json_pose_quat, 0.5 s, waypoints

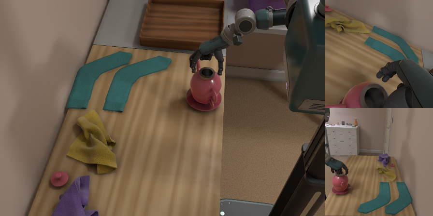R 278 -324 162, 1 26 -96, 100 -6 0, 79, tips 15 0 124, 24 93 125, 6 94 125, -10 40 64, -22 40 57. Base. Camera 314 675 1135, 8 -63 -77, -99 -13 0
{"arm": {"position": [0.278, -0.324, 0.162], "rotation": [0.092, -0.721, -0.680, -0.096], "gripper": 0.079, "thumb": [0.015, 0.000, 0.124], "index": [0.024, 0.093, 0.125], "middle": [0.006, 0.094, 0.125], "ring": [-0.010, 0.040, 0.064], "little": [-0.022, 0.040, 0.057]}, "base": [0.000, 0.000, 0.000]}

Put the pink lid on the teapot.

{"arm": {"position": [0.420, -0.201, 0.213], "rotation": [0.097, -0.712, -0.689, -0.097], "gripper": 0.078, "index": [0.023, 0.093, 0.125], "middle": [0.006, 0.093, 0.125], "ring": [-0.010, 0.040, 0.066], "little": [-0.021, 0.040, 0.059]}}
